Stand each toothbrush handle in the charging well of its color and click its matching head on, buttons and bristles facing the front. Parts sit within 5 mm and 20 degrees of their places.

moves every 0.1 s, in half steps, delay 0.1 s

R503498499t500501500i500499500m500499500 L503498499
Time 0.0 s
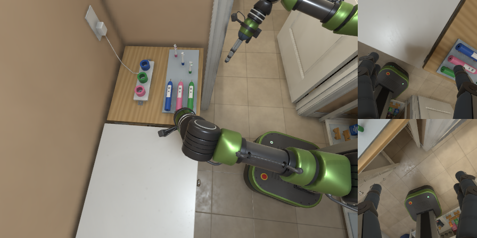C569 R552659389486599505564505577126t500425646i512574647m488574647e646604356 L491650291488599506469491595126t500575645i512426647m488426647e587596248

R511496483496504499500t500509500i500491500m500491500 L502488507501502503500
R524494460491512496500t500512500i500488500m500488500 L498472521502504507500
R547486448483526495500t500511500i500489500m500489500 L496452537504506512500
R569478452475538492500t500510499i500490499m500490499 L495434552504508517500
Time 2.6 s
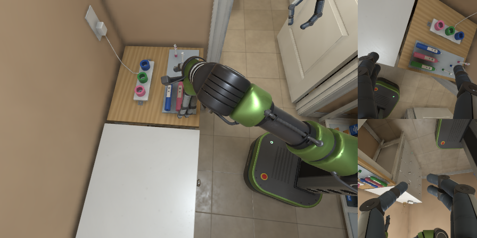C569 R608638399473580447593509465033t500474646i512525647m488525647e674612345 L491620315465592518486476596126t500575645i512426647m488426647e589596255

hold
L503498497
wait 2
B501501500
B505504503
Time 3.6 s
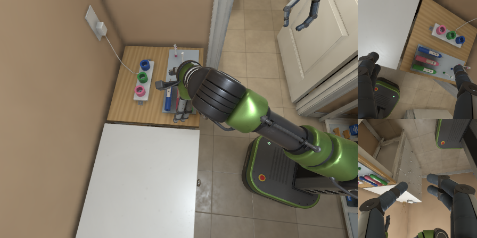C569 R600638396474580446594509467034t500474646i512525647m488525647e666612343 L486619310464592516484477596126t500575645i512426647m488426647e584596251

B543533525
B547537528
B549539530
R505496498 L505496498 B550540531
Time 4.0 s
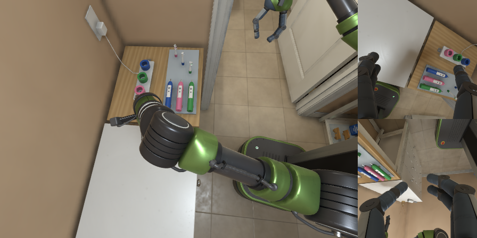C569 R568638382478580445596508474034t500474646i512525647m488525647e639612335 L460620288463592514477477594126t500575645i512426647m488426647e564596238

B550540531
B549540530
B547537528
B543533526
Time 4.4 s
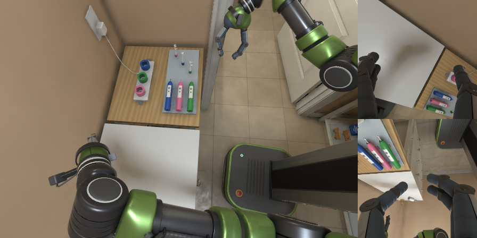C569 R532638363483580443598509484034t500474646i512525647m488525647e607612322 L433620258462592510468477592126t500575645i512426647m488426647e541596218

B537529522
B530523518
B522517514
L509494504499500502500 B513510509
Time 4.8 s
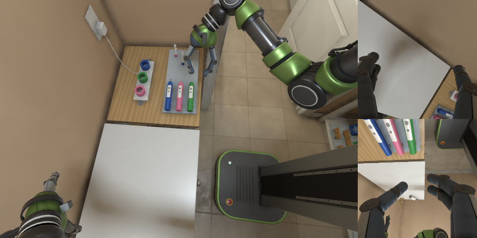C569 R505638346488581442599508491034t500474646i512525647m488525647e584612311 L414620234462592508462476589126t500575645i512426647m488426647e526597203

B505504503
hold
hold
hold
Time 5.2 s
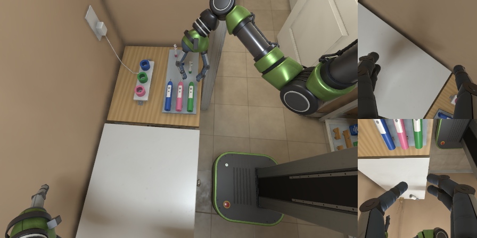C569 R501638342488581442599509492034t500474646i512525647m488525647e580612308 L412620229461592507461476589126t500575645i512426647m488426647e523597199

L496502499
hold
hold
hold
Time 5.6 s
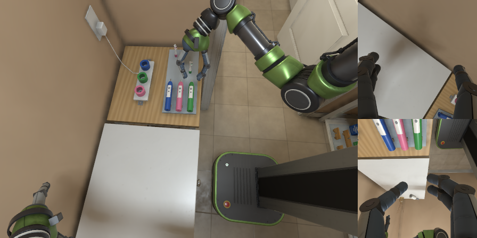C569 R501638343488580442599508492034t500474646i512525647m488525647e580612309 L411620230461592507461476589126t500575645i512426647m488426647e523596199

hold
hold
hold
hold
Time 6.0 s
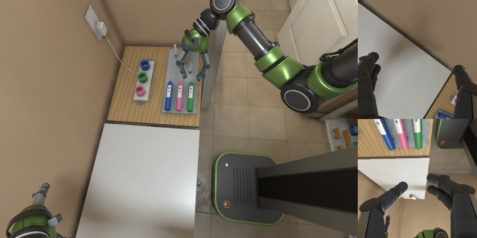C569 R501638342488580442599509492034t500474646i512525647m488525647e580612309 L412620230461592507461476589126t500575645i512426647m488426647e523596199

hold
R501502498 L501502498
R503512499e499514502 L503512499e498512499
R503528499e499530502 L504528500e498530499
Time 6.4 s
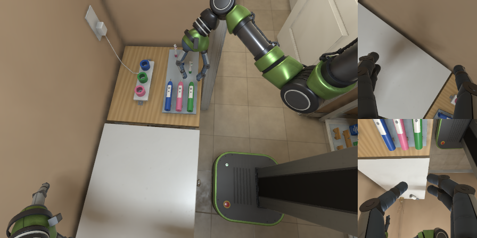C569 R501638342488580442599509492034t500474646i512525647m488525647e579612309 L411620230461592507461476589126t500575645i512426647m488426647e523596199

R503544499e500546500 L504546500e498544499
R503558499e500550500 L503558499e500550500
R503560499e500550500 L501560498e500550500
R503554499e500550500 L501554498e500550500
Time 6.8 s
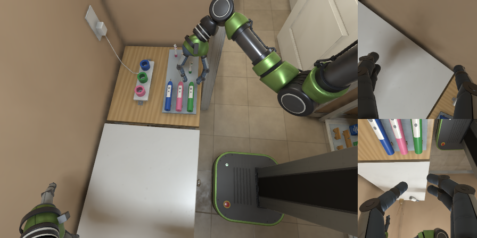C569 R501646342488580442599509492034t500474646i512525647m488525647e580618308 L412627230461592507461476589126t500575645i512426647m488426647e523603199

R503548499e499550502 L503548497e498550499
R503548499e499550502 L503548497e498550499
R503548499e497550501 L503548497e497548501
R501548498e497550501 L503548499e497548501
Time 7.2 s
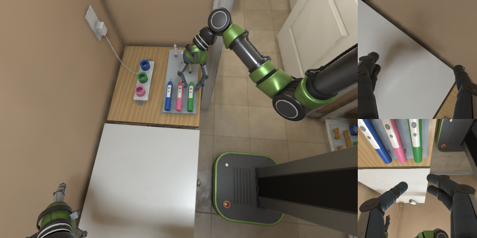C569 R501655342488580442599509492034t500474646i512525647m488525647e580627308 L411637230461592507461476589126t500575645i512426647m488426647e523612199

R501548498e497550501 L503548499e497548501
R501546498e497550501 L503546499e497548501
R503538499e497550503 L503538499e496546500
R503524499e497538503 L503524499e494536500
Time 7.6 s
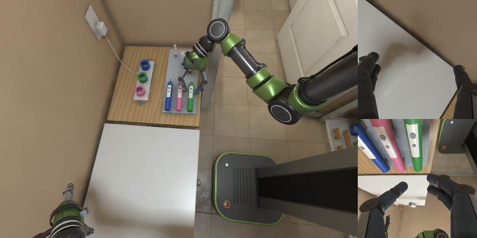C569 R501664342488580442599509492034t500474646i512525647m488525647e580636308 L412646230461592507461476589126t500575645i512426647m488426647e523621199

hold
hold
hold
hold
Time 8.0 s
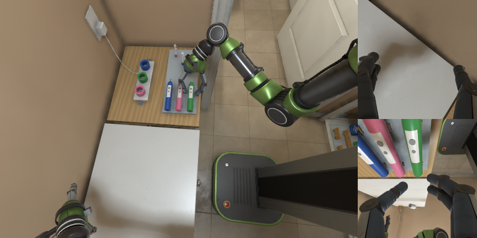C569 R501667342488581442599509492034t500474646i512525647m488525647e580641309 L412649230461592507461476589126t500575645i512426647m488426647e523626199

R503504499
R501522498
R499544497
R497562497
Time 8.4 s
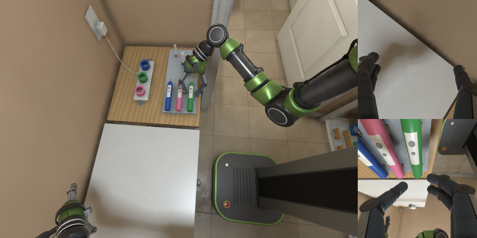C569 R501669342488580442599508492034t500474646i512525647m488525647e580641308 L412649230461592507461476589126t500575645i512426647m488426647e523626199

R496568499502500501500
R496562499
R498548499
R501528498
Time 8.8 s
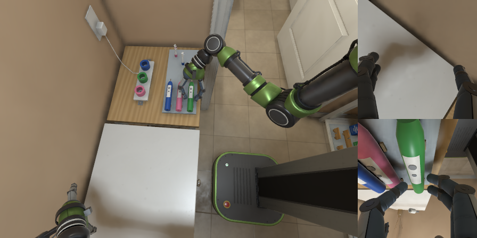C569 R500681342488581442599509492034t500474646i512525647m488525647e580641308 L412649230461592507461476589126t500575645i512426647m488426647e523626199

hold
Rt500505500i500496500m500495500
Ri500491501
Rt500505500m500495500
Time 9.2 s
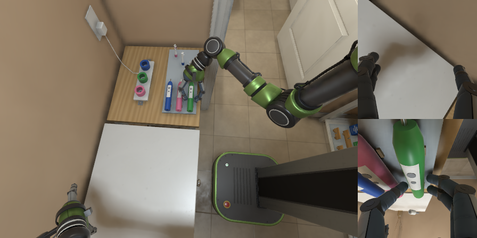C569 R500683342488581442599508492030t500476646i512524646m488523647e580641308 L412649230461592507461476589126t500575645i512426647m488426647e523626199

Rt500505500i500496501m500494500
Rt500501500i500494500m500495500
Rt500508497i500493498m500494498
Rt500523489i500480492m500484493
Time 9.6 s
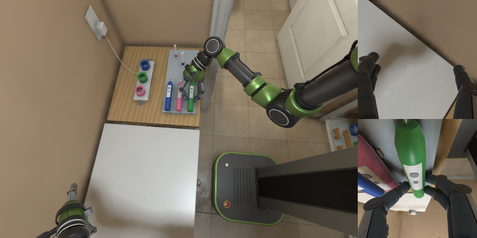C569 R500682342489581442599508492023t500479646i512521647m488517647e580641308 L412649230461592507461476589126t500575645i512426647m488426647e523626199

Rt500535480i500471487m500475487
Rt500534480i500471486m500474487
Rt500535478i500469485m500473486
Rt500535478i500468484m500472485
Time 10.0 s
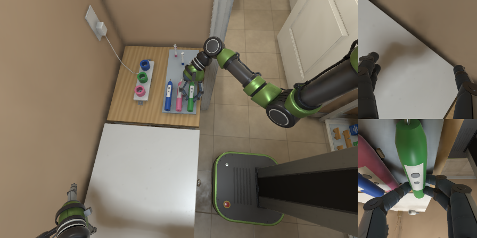C569 R500683342489581442599508492018t500482644i512519646m488516646e580641308 L412649230461592507461476589126t500575645i512426647m488426647e523626199

hold
Rm500471485
Ri500467484
R501500498
R503474499
R502446501503498503500
R486426509514486514500t500533481i500468485m500473486
